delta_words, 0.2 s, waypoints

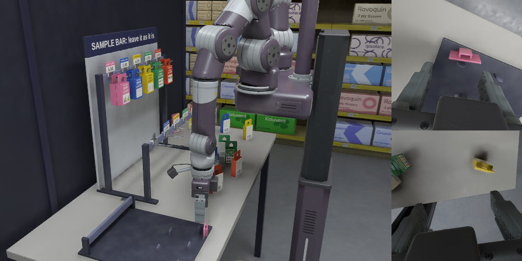R 240 401 1650, 0 100 0, 36 0 93, 94. L 23 598 919, 0 100 2, -15 2 -99, 69. Base. Camera 1480, 0 35 94, 100 -1 0

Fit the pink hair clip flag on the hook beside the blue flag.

R left 1 tipaway 0 L right 9 down 12 near 7 tipnear 1 ccw 2
